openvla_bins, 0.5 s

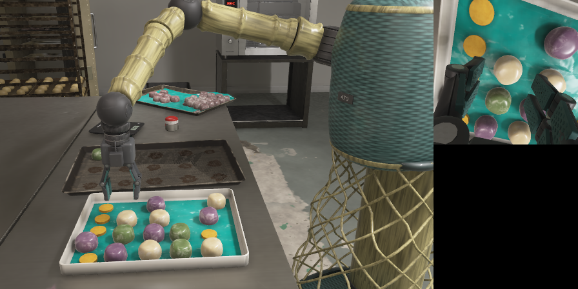R -257 126 1062, -1 93 37, 100 -3 8, 64. Base. Camera 614, 1 -93 -37

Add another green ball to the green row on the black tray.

139 160 82 128 128 128 146 128 128 128
